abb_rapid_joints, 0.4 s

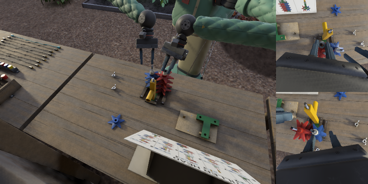R joints 102 26 -101 113 -110 57 -126, 736 124 178, 42 37 -83, 66 -75 0, 47. L joints 98 59 -95 126 62 -78 73, 737 253 202, 56 3 -83, 5 -100 0, 22. Torso joints 590. Camera 1178 544 698, -40 -47 -79, -71 70 -6
T_ROB_R: MoveAbsJ [101.8,25.7,-101.3,112.8,-110.3,57.3,-125.8], vmax, fine, tool0;
T_ROB_R: g_MoveTo 46.5;
T_ROB_L: MoveAbsJ [98.4,59.1,-94.8,125.7,61.9,-77.9,72.8], vmax, fine, tool0;
T_ROB_L: g_MoveTo 22.4;
Set_torso [590.3];

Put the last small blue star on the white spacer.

T_ROB_R: MoveAbsJ [99.2,25.7,-101.9,102.4,-107.4,53.9,-136.0], vmax, fine, tool0;
T_ROB_L: MoveAbsJ [98.9,58.5,-93.9,129.2,62.5,-80.0,75.4], vmax, fine, tool0;
T_ROB_L: g_MoveTo 0.3;
Set_torso [591.1];
